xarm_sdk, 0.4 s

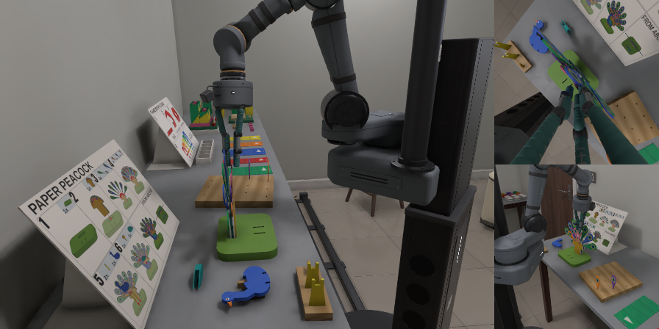R 311 360 210, -11 18 -98, 72 70 5, 14. Base. Camera -267 940 476, 64 -70 -32, -75 -66 -4
arm.set_servo_cartesian([310.9, 359.9, 209.5, 177.2, -11.6, 134.7])
arm.set_gripper_position(92)
base.move(0.0, 0.0, 0.0)

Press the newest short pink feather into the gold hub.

arm.set_servo_cartesian([312.7, 358.3, 218.3, 175.9, -11.2, 134.4])
base.move(0.1, -0.1, 0.0)
